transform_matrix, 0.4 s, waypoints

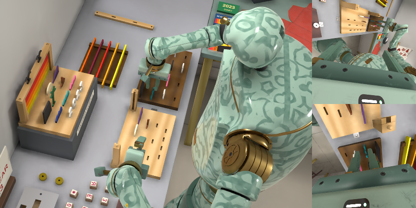R 315 -308 95, 0 0 -100, 100 -9 0, 22. L 314 140 298, -9 -77 -64, -7 -63 77, 110. Base. Camera 269 944 1628, 1 -61 -80, -99 -13 9
right matrix: 0.093 0.996 0.001 0.315 0.996 -0.093 0.001 -0.308 0.001 0.000 -1.000 0.095; gripper: 0.022
left matrix: 0.993 -0.073 -0.089 0.314 -0.115 -0.633 -0.765 0.140 0.000 0.771 -0.637 0.298; gripper: 0.110
base: 0.000 0.000 0.000

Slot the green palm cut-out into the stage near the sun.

right matrix: 0.094 0.996 0.001 0.346 0.996 -0.094 -0.001 -0.427 -0.001 0.002 -1.000 0.098
left matrix: 0.993 -0.073 -0.089 0.314 -0.115 -0.634 -0.765 0.140 -0.001 0.770 -0.638 0.298
